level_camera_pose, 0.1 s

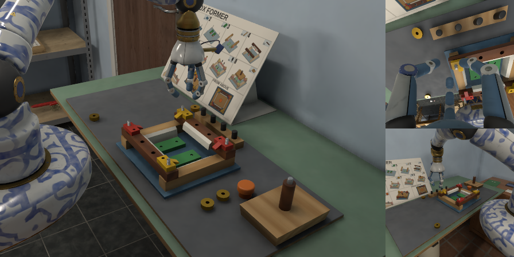R 0 481 1010, 1 100 -1, -20 -1 -98, 44, tips 0 -30 147, 26 15 146, -26 15 146. Base. Camera 609, 2 51 86, 100 -3 0
R500620503501600499480499402044t500500500i500500500m500500500 B500500500

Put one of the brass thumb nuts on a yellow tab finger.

R501621507501600500518500402045
